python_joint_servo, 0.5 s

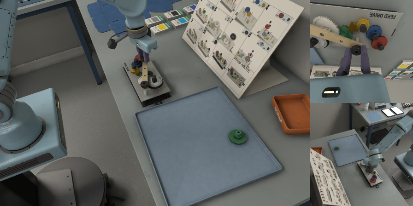R joints 6 27 10 103 -22 59 -26, 550 19 89, -1 0 -100, -30 95 0, 23. Torso joints 404. Base. Camera 396 -674 589, 16 67 -73, 92 -36 -12
arm.servo_j([0.096, 0.480, 0.180, 1.795, -0.379, 1.031, -0.450])
arm.gripper.move(0.023)
torso.move(0.404)
base.move(0.000, 0.000, 0.000)

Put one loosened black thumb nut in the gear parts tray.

arm.servo_j([0.306, 0.490, 0.438, 1.825, -0.534, 1.021, -1.432])
arm.gripper.move(0.014)
